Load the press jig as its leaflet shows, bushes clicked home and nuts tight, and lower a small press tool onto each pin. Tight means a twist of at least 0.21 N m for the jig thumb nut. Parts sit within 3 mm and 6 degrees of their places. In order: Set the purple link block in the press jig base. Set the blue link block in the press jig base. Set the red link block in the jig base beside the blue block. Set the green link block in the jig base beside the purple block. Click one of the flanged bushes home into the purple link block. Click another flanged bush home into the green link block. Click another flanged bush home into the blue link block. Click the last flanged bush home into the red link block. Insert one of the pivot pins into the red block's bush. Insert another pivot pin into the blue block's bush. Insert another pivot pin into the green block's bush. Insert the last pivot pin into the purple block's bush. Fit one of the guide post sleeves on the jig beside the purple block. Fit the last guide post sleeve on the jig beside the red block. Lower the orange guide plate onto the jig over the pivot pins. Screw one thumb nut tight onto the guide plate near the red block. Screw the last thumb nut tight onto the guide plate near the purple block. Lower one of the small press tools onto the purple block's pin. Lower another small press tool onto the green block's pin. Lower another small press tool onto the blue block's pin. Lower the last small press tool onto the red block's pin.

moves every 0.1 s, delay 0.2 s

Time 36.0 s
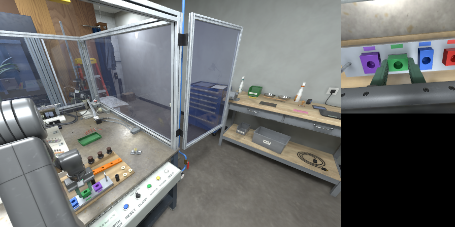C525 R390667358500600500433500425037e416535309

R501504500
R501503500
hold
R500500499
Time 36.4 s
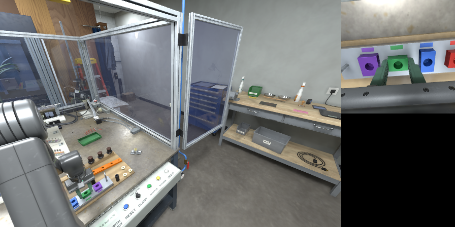C525 R390669359500600500433500425037e415536310

hold
R500500499500500500514
R501500499500500500510
hold
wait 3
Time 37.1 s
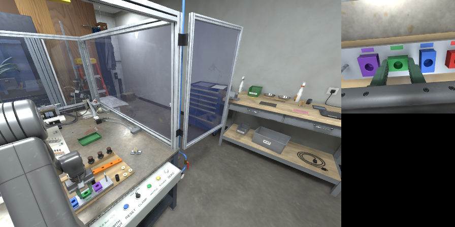C525 R390669358501600500433500425045e415536310

R500498499
R500493499
R501486500
R502475502
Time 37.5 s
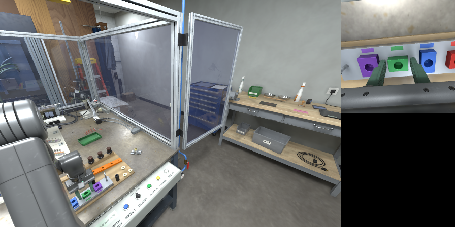C525 R390669358501600500433500425047e416535309

R505466505
R512464516
R520469527
R526479535
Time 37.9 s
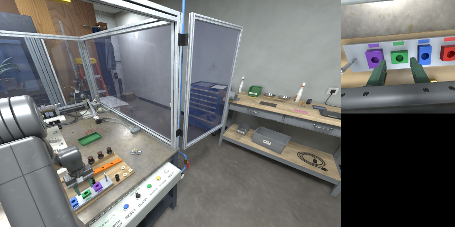C525 R392657360500600500433500425047e423530305

R528486538500500500492
R529493540
R530498540
R530504540
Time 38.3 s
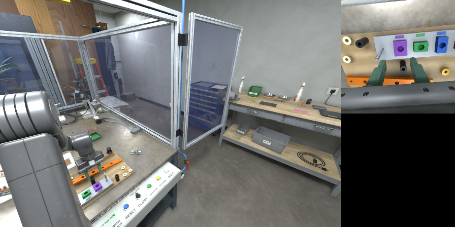C525 R402649376500600500433500425047e428531311

R529509539
R527516537
R525521534
R520527527
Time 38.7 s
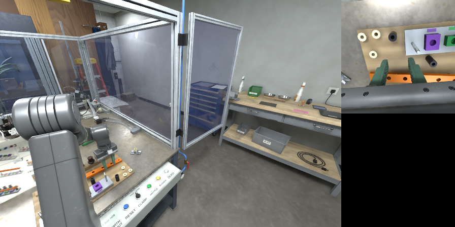C525 R415652393500600499433500425039e431537324

R515530519
R508525510
R503516503501500501500
R501507499
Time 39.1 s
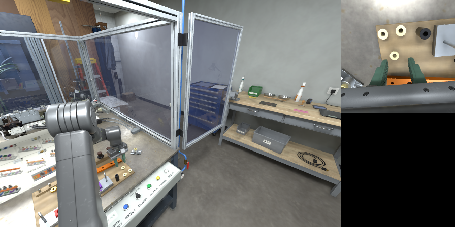C525 R422664404500600499433500425039e432546334

hold
hold
hold
hold
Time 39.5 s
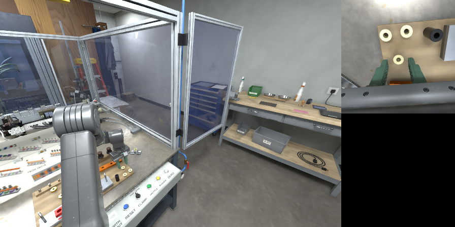C525 R423667404499600500433499425039e432546335

hold
R499499499
hold
hold
R500499498
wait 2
R500503499
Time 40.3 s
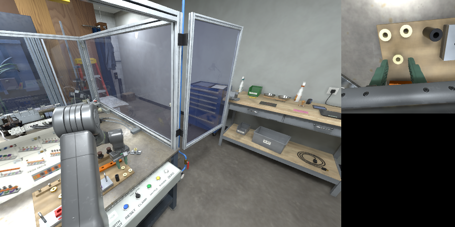C525 R422667404499600500433499425039e432546335

R500507499
R500509499
R500508499
R500505499
hold
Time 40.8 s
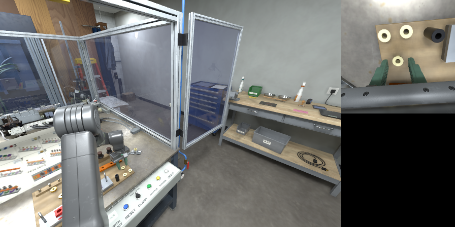C525 R422670404499600500433499425039e431548337

hold
R500498498500500500473
hold
R500499499
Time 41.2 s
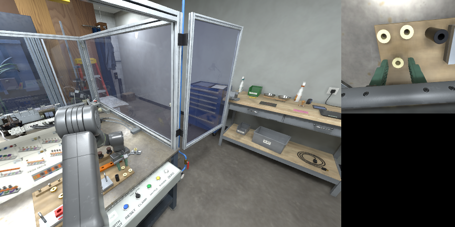C525 R422671404499600500433499425039e431548337

hold
hold
hold
hold
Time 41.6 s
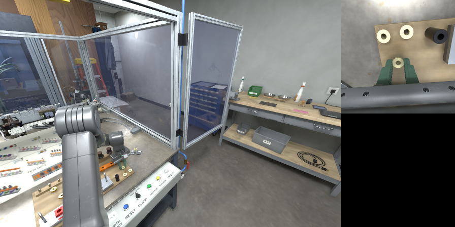C525 R422671404499600500433499425021e431548337

hold
R500493499
R500485498
R498474495
R495465491
R490460483
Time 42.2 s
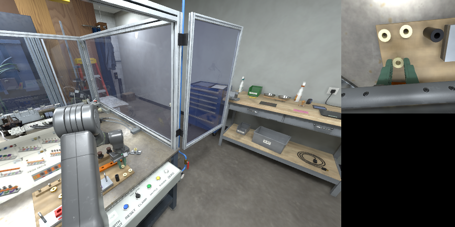C525 R422665403499600500433499425021e432545334

R485461475
R479467468
R476475463
R474484459500500500500
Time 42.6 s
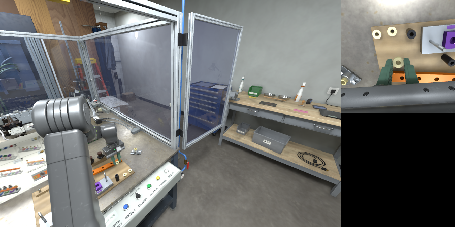C525 R416649394499600500433500425021e432535321

R473492458
R473502458
R475511460
R482522471
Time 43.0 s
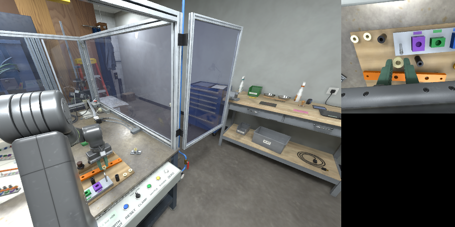C525 R405646377500600500433500425021e430529309

R490530483
R496527493
R499518498
R501508499
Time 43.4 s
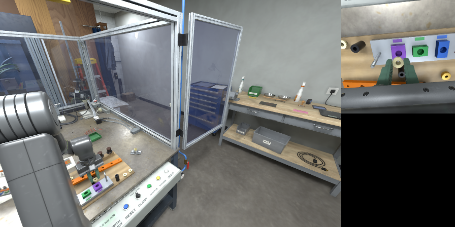C525 R399657369500600500433500425021e425531309

R501502499
hold
hold
hold
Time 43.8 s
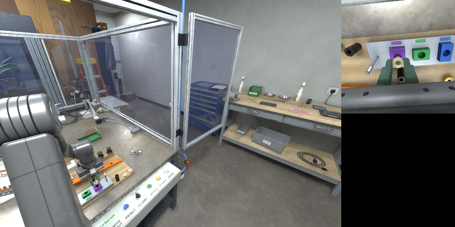C525 R399659369500600500433500425021e424532310

hold
hold
R501499500
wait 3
R501504499
R501508499
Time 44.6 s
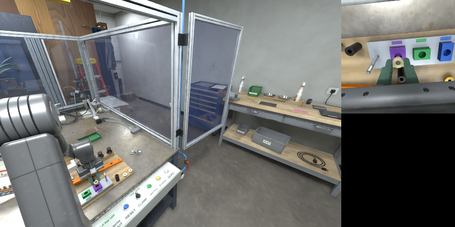C525 R399659369500600500433500425021e424532311

R501508499
R500506499
R500506499
R500507499
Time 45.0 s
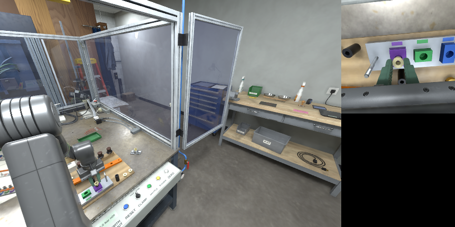C525 R399662369500600500433500425021e423534312

R501507499
R501507499
R501506499
R501506499
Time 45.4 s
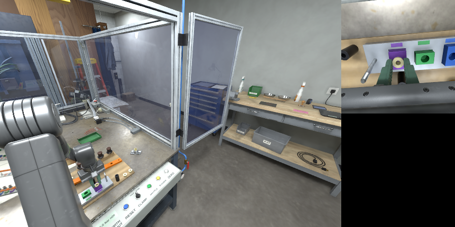C525 R399665369500600500433500425021e421535314

R501506499
hold
R501503499
R501499499
R501497499
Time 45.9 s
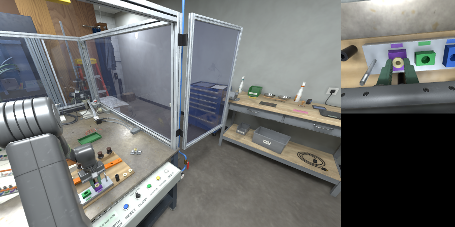C525 R399665369499600500433500425021e421535314

R501495499
R500495499
hold
hold
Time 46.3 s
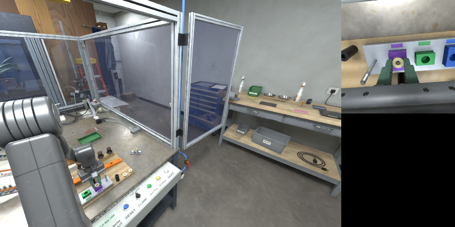C525 R399664369500600500433500425021e422534313

hold
R501500499
R501502499
R500503499
R500502499500500500515
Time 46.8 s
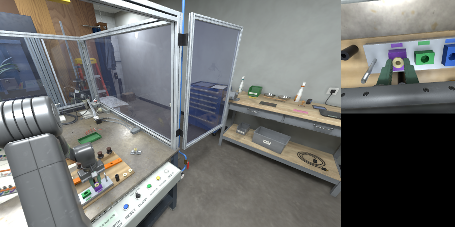C525 R399665369500600500433500425021e422535314

R500501499500500500511
hold
hold
hold
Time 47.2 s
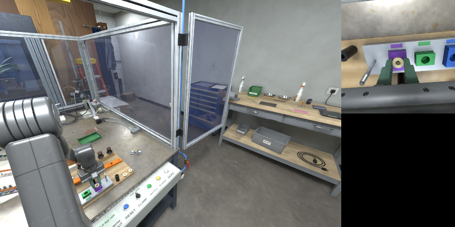C525 R399665369500600500433500425034e421535314

hold
R501498499
R501492500
R501484500
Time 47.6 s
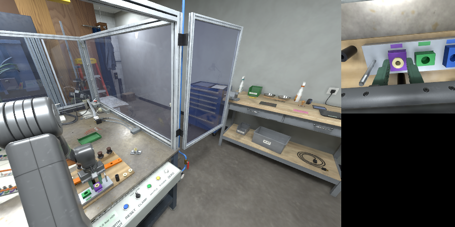C525 R399665369500600500433500425032e421535314

R501471499
R503461501
R515462512
R529471523
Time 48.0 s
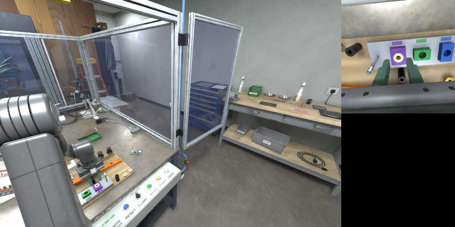C525 R400654369500600500433500425032e426530308

R538484530
R541493532500500500503
R541503533
R541509533
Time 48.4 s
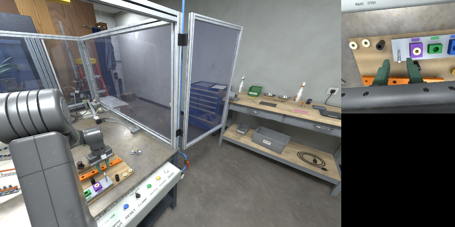C525 R414646381499600500433499425032e434529311

R539518531501500499495
R535525528
R527533522
R520536514
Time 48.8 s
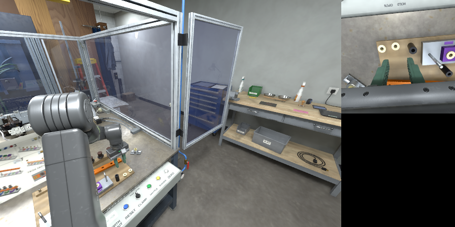C525 R430653395499600500433500425031e438535324

R510529507
R504518502
R501508499
hold
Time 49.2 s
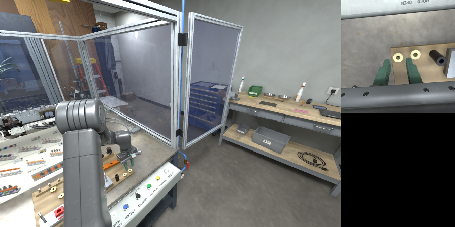C525 R436666399500600500433500425030e439542333

hold
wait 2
R500503499
R500507499
R500509499
